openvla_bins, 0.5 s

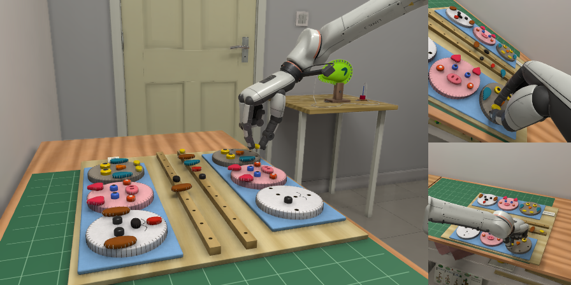R 114 -1 963, -10 97 23, -96 -3 -28, 0, tips 21 51 177, 23 83 178, 9 63 92, -14 60 82, -30 58 74. Base. Camera 321, 1 -96 -26

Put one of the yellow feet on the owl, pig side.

128 138 131 128 128 128 0 128 128 128 128 128 128 128 128 128 128 128 128 128 128 128 128 128 128
